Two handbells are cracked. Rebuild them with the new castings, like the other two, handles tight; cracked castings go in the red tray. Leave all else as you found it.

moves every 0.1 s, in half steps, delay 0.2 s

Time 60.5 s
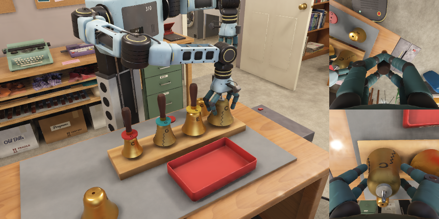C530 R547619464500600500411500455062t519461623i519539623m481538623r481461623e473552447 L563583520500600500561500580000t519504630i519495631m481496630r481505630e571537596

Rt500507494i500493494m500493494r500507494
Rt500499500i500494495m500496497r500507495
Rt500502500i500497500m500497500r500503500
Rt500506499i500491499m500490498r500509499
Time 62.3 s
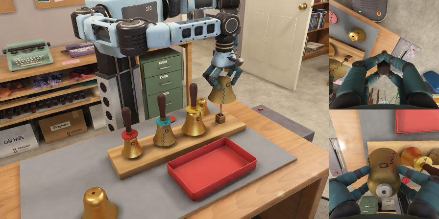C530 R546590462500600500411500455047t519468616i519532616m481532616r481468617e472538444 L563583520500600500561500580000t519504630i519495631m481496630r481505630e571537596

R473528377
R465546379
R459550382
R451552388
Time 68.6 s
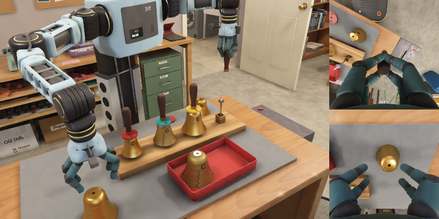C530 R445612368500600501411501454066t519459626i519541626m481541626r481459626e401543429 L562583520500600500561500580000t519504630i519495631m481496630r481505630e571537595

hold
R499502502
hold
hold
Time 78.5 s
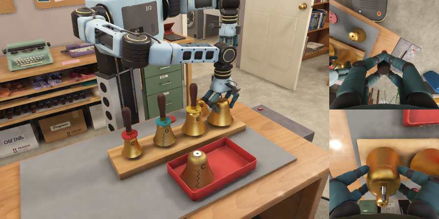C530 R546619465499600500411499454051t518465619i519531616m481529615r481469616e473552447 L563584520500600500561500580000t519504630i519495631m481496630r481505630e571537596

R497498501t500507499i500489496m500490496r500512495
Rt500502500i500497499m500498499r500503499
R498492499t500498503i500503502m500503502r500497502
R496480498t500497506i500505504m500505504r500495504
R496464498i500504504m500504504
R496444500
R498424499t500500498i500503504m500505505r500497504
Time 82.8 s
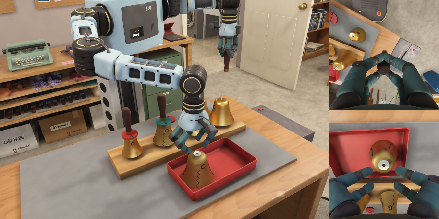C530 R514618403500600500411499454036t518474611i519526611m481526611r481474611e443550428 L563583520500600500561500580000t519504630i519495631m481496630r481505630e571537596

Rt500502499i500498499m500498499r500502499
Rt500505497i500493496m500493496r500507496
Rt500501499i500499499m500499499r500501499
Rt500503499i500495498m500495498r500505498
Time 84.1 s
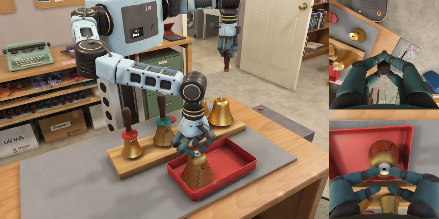C530 R514621403500600499411499454017t518483609i519517609m481513609r481487609e443551429 L563583520500600500561500580000t519504630i519495631m481496630r481505630e571537596

Rm500495500r500505500
Rm500495500r500505500
Rm500495500r500505500
Rt500502499i500498499m500499499r500501499
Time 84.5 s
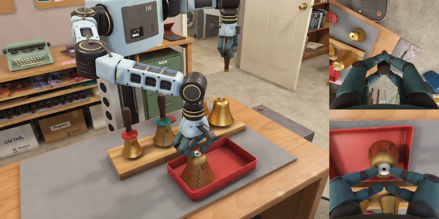C530 R514621403500600500411499454018t518483609i519517609m481508609r481492609e443551429 L563583520500600500561500580000t519504630i519495631m481496630r481505630e571537596

Rt500504498i500495497m500497497r500503497
hold
R498492504i500496499
R502480505
R511466517i500497499
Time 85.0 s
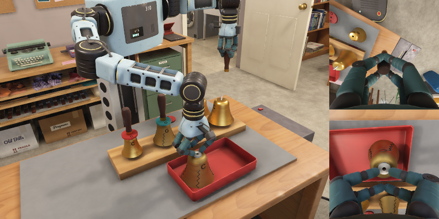C530 R514621403500600500411499454013t518485608i519515608m481506608r481494608e443551429 L563583520500600500561500580000t519504630i519495631m481496630r481505630e571537596

R527458539
R545456565
R559460589
R568464605
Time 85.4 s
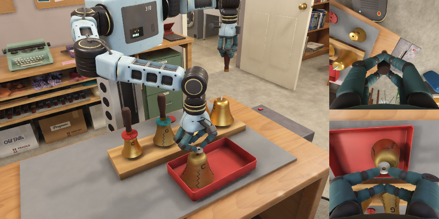C530 R516616406500600499411499454013t518485608i519515608m481506608r481494608e445548429 L562583520500600500561500580000t519504630i519495631m481496630r481505630e571537596

R573466614
R573466617
R572466620
R569466621
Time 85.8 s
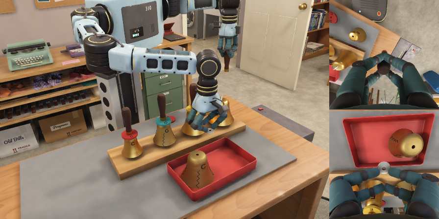C530 R530609426499600499411499454013t518485608i519515608m481506608r481494608e454547432 L563584520500600500561500580000t519504630i519495631m481496630r481505630e571537596

R565466624
R560470625501500498500
R552474628
R534480623
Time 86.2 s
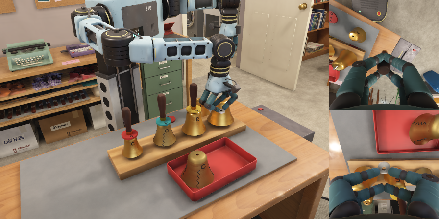C530 R541604443499600499411499454013t518485608i519515608m481506608r481494608e466545439 L563584520500600500561500580000t519504630i519495631m481496630r481505630e571537596

R510488612
R491502588
R483516557i500496498
R485522528
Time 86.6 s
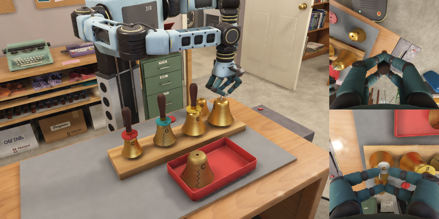C530 R546602463500600499411499454013t518485608i519515608m481506608r481494608e472545445 L563584520500600500561500580000t519504630i519495631m481496630r481505630e571537596

Rt500501500
R494508503i500497498
hold
Rt500502499
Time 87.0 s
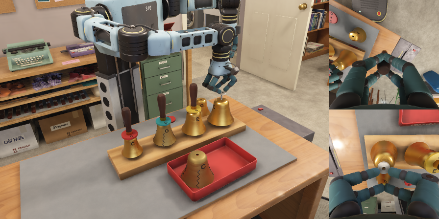C530 R545605469500600500411500454013t518485609i519514608m481506608r481494608e472546445 L563584520500600500561500580000t519504630i519495631m481496630r481505630e571537596

hold
hold
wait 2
R496498498
hold
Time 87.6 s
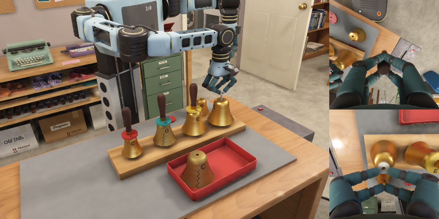C530 R544605469500600500411500454013t518485609i519514608m481506608r481494608e472546445 L563584520500600500561500580000t519504630i519495631m481496630r481505630e571537596

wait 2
R496500500
R495502502
R493504505
R494506503
R496510503
R497512501
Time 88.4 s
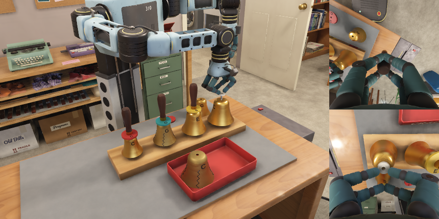C530 R544606469500600500411500454013t518485609i519514608m481506608r481494608e472547445 L563584520500600500561500580000t519504630i519495631m481496630r481505630e571537596

R497512501
R497512501
R496514500
R496514500
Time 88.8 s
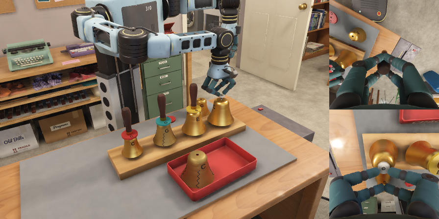C530 R544608469500600500411500454013t518485609i519514608m481506608r481494608e472548445 L563584520500600500561500580000t519504630i519495631m481496630r481505630e571537596

R496514500
R497514501
R497512501
hold
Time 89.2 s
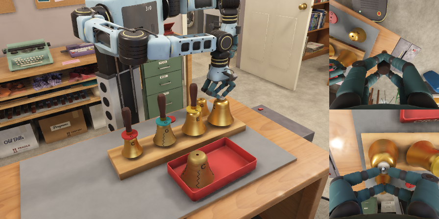C530 R544611469500600500411500454013t518485609i519514608m481506608r481494608e472549445 L563584520500600500561500580000t519504630i519495631m481496630r481505630e571537596

hold
hold
R496496498t500501500i500499500m500499500r500501500
R498484499t500499500i500501500m500501500r500499500
R496470500t500497500i500503500m500503500r500497500
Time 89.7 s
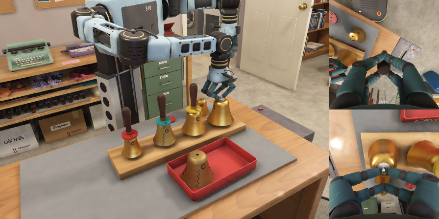C530 R544611469500600500411500454013t518485608i519514608m481506608r481494608e472549445 L563584520500600500561500580000t519504630i519495631m481496630r481505630e571537596

R484448505t500495500i500505500m500505500r500495500
R465440511t500489504i500512503m500518502r500482502
R435462520t500488505i500512504m500519504r500481504
R405500529t500492504m500516504r500484504
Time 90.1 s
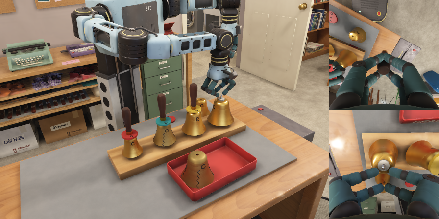C530 R543606470500600500411500454020t518481608i519518608m481510608r481490608e470546443 L563584520500600500561500580000t519504630i519495631m481496630r481505630e571537596

R388538535
R383562537t500499500i500502501m500504501r500496501
R384574538e440530468
R384582538
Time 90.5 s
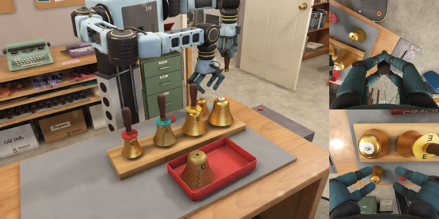C530 R528606474501600499411500454040t518472613i519528612m481527612r481473612e461548436 L563583520500600500561500580000t519504630i519495631m481496630r481505630e571537596

R390588536
R395590534
R409586530
R422578526
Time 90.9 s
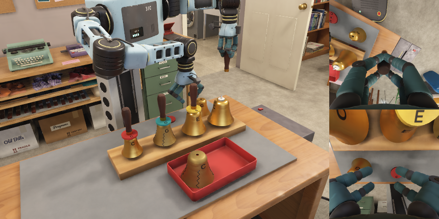C530 R510620481500600499411500454040t518471613i519528612m481528612r481472612e451554432 L563583520500600500561500580000t519504630i519495631m481496630r481505630e571537596

R439562520500500500500
R456544515
R473526508
hold
